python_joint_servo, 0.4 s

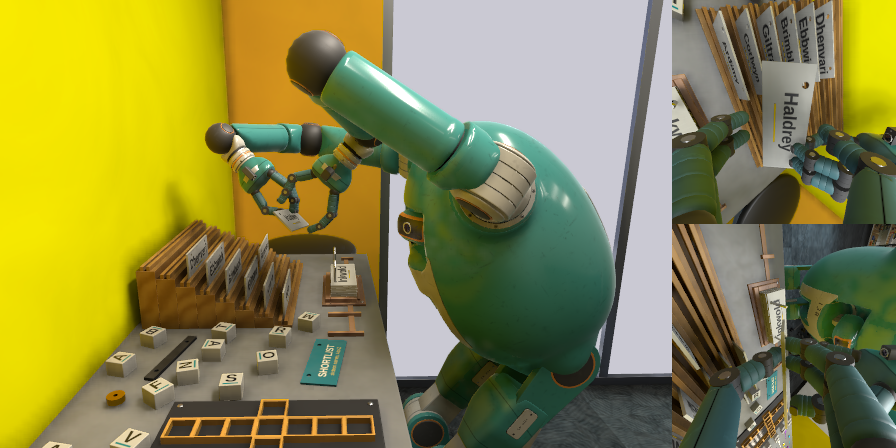R joints 111 61 -72 87 143 -104 -112, 413 -121 181, -67 29 -68, -70 4 71, 0, tips 0 -9 145, 12 7 146, -12 7 146. L joints 150 31 -88 126 -101 86 112, 391 -71 187, 66 -6 -75, 71 -28 64, 76, tips 0 47 146, 12 -46 147, -12 -46 146. Torso joints 384. Base. Camera 367 946 414, -5 -97 -24, -100 6 -1
right.servo_j([1.938, 1.071, -1.252, 1.523, 2.487, -1.809, -1.960])
right.gripper.move(0.000)
right.move_thumb(0.000, -0.009, 0.145)
right.move_index(0.012, 0.007, 0.146)
right.move_middle(-0.012, 0.007, 0.146)
left.servo_j([2.611, 0.534, -1.535, 2.201, -1.770, 1.509, 1.947])
left.gripper.move(0.076)
left.move_thumb(0.000, 0.047, 0.146)
left.move_index(0.012, -0.046, 0.147)
left.move_middle(-0.012, -0.046, 0.146)
torso.move(0.384)
base.move(0.000, 0.000, 0.000)

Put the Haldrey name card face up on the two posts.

right.servo_j([1.935, 1.074, -1.249, 1.527, 2.490, -1.807, -1.961])
right.move_thumb(0.000, 0.003, 0.140)
right.move_index(0.012, -0.003, 0.142)
right.move_middle(-0.012, -0.002, 0.142)
left.servo_j([2.601, 0.512, -1.576, 2.212, -1.852, 1.516, 1.977])
left.move_index(0.012, -0.047, 0.147)
left.move_middle(-0.012, -0.047, 0.146)
